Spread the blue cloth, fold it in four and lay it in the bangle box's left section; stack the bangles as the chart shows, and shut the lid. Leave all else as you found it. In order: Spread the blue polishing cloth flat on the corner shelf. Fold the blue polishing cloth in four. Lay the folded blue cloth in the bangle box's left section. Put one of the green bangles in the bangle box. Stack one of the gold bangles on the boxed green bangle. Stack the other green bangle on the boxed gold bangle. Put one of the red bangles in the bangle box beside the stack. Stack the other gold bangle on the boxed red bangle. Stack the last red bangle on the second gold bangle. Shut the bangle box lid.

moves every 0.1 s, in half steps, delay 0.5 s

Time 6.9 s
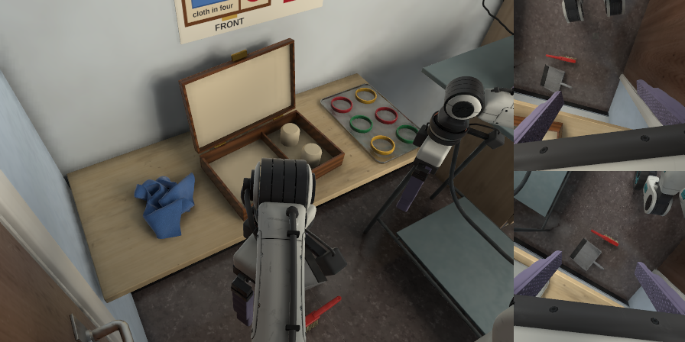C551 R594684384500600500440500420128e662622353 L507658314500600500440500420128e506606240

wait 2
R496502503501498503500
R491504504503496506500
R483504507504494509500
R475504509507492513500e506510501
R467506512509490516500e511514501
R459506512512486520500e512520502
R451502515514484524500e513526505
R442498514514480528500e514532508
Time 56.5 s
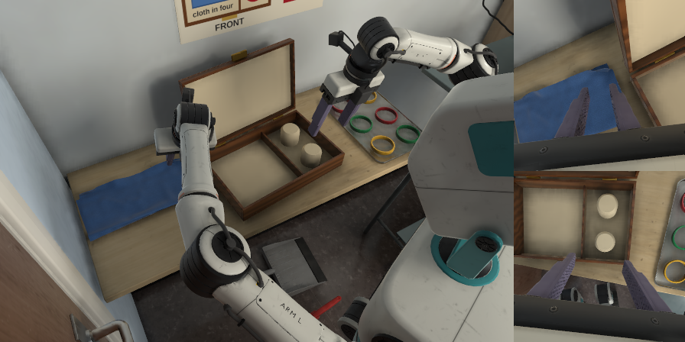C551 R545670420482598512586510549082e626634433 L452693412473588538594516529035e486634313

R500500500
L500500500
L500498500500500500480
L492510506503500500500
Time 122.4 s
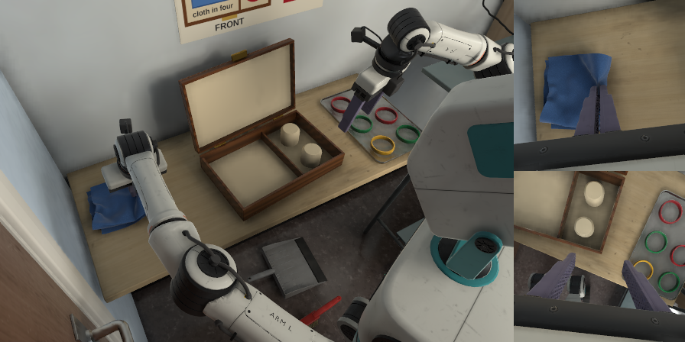C551 R562667424486598515573500569082e637633431 L426703395475592530586507551003e481643310

L503500498
L522494493
L544486485500500497500
L562482478500502497500
L569482478499504496500
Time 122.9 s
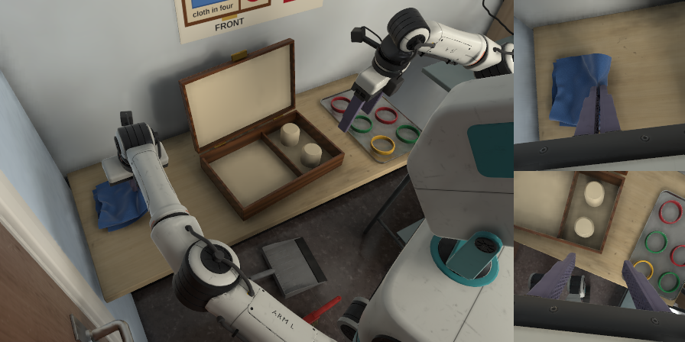C551 R562667424486598515573500569082e637632431 L427699396475592530586507551003e482641311

L575482481499504496500e500460462
L577482487498502494500
L573482495499500493500
L569484503501496492500
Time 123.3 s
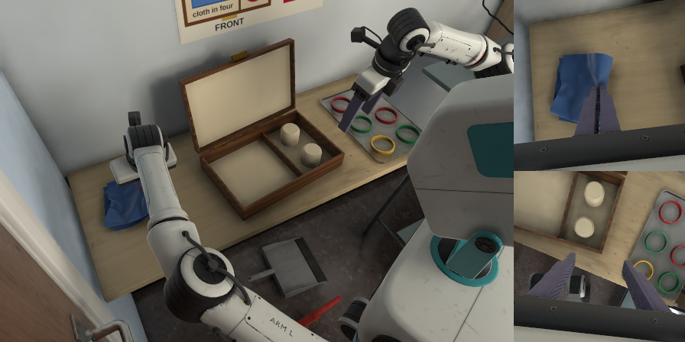C551 R562667424486598515573500569082e637633431 L434697394475592531586506551003e481638305

L568486512502494490500
L569486519502492490500
L559486522504492492500
L546490519502494493500
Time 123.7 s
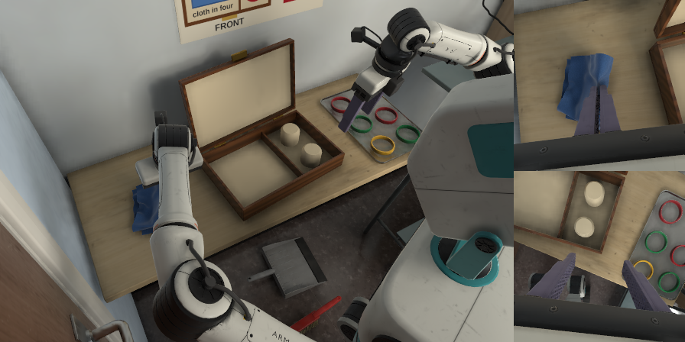C551 R562667424486598515573500569082e637633431 L448694390478592531587505549003e480629296

L527494512501496494500
hold
hold
hold
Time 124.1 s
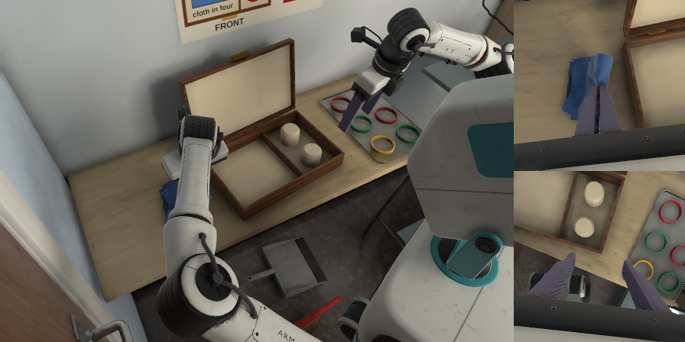C551 R562667424486598515573500569082e637633431 L465690393483593532584498553003e482625296

hold
hold
L518500513
L540498527
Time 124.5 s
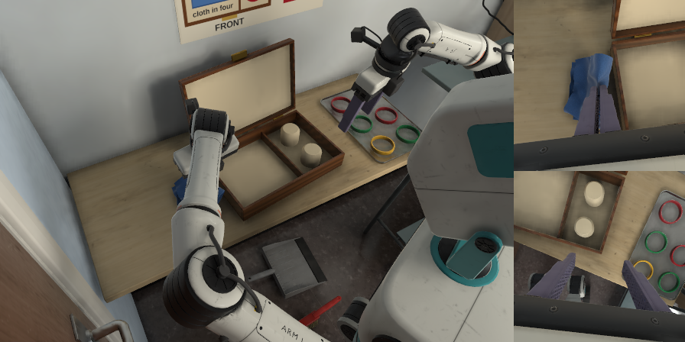C551 R562667424486598515573500569082e637632431 L470689395485594532583495556003e484624299

L550498534
L553498534501500502500
L553502534
L552504536
L550508534e529494536
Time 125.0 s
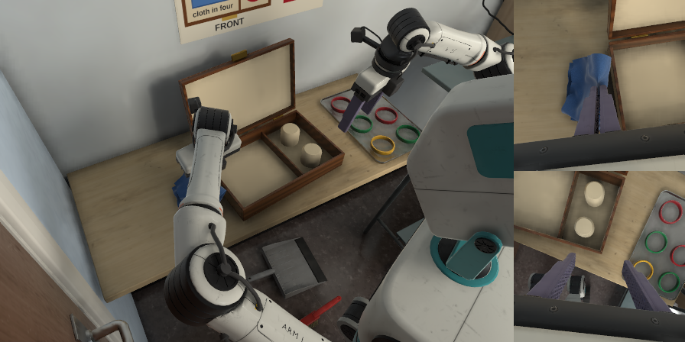C551 R562667423486598515573500569082e637632431 L473689397485594532583494555003e484624300

L549514532
L546516532
L545522531
L544526529
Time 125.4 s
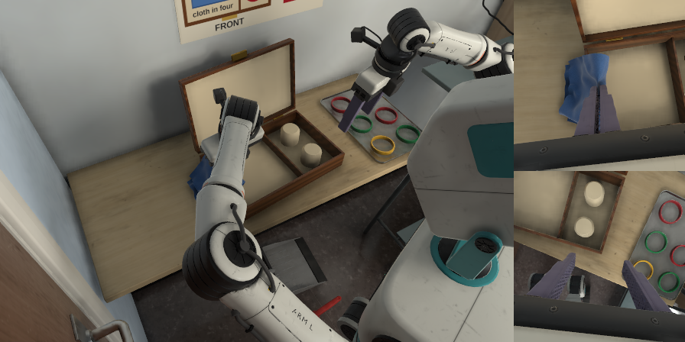C551 R562667424486598515573500569082e637632431 L484689405484593532583495556003e489623307

L538528526
L533532522
L530534522
L529534520
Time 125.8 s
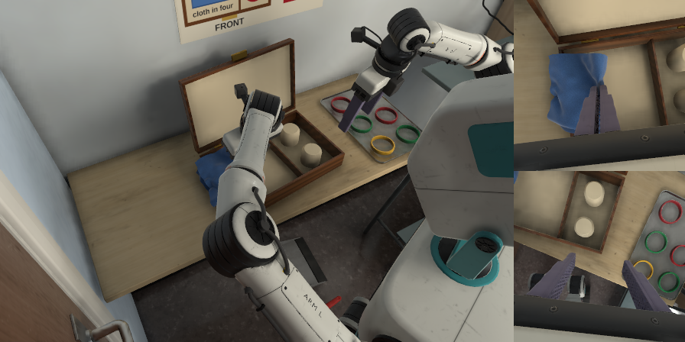C551 R562667424486598515573500569082e637632431 L495692412484593532583495555003e495623315

L528532519
L525530518
L522528515
L512516508
